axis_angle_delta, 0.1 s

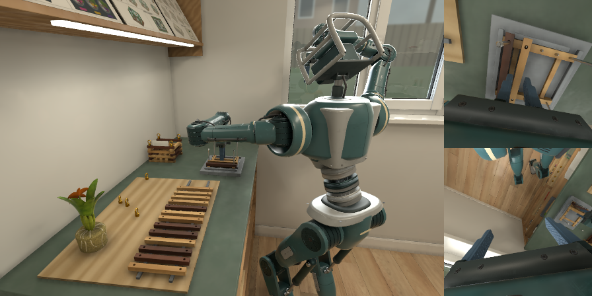R 302 -183 457, 0 0 -100, 0 100 0, 110. L 487 232 73, 0 1 -100, 79 -61 0, 24. Base. Camera -574 776 550, 84 -43 -34, -46 -89 -2

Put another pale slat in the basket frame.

right position: 0.0 0.0 0.0
left position: -0.2 0.2 4.8
base: 0.0 0.0 0.0
